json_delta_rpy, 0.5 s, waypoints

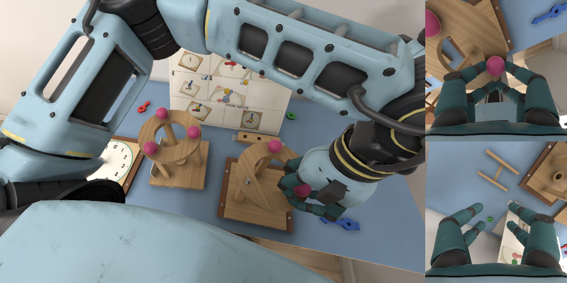R 483 -202 250, 0 0 -100, -66 75 0, 40, tips 18 -29 131, 19 28 131, -19 27 130, -19 -28 131. L 247 -101 203, -8 2 -100, -28 -96 1, 21, tips 18 18 130, 19 -20 131, -19 -5 126, -19 5 126. Head 21 58. Camera 117 23 517, 49 19 -85, 36 -93 0

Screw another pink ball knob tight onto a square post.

{"right": {"rotation": {"roll": -0.1, "pitch": 0.0, "yaw": 0.0}, "thumb": {"thumb_x": 0.0, "thumb_y": 0.2, "thumb_z": 0.0}, "index": {"index_x": 0.0, "index_y": -0.2, "index_z": 0.0}, "middle": {"middle_x": 0.0, "middle_y": 0.3, "middle_z": 0.1}, "ring": {"ring_x": 0.0, "ring_y": -0.3, "ring_z": 0.1}}, "left": {"position": {"x": 17.3, "y": 13.5, "z": -0.3}, "rotation": {"roll": 0.0, "pitch": -0.4, "yaw": -76.5}, "grip": 0.06, "thumb": {"thumb_x": -0.1, "thumb_y": -25.4, "thumb_z": -11.9}, "index": {"index_x": 0.0, "index_y": 38.6, "index_z": -22.1}, "middle": {"middle_x": 0.0, "middle_y": 20.2, "middle_z": -13.4}, "ring": {"ring_x": 0.0, "ring_y": -20.1, "ring_z": -13.5}}}
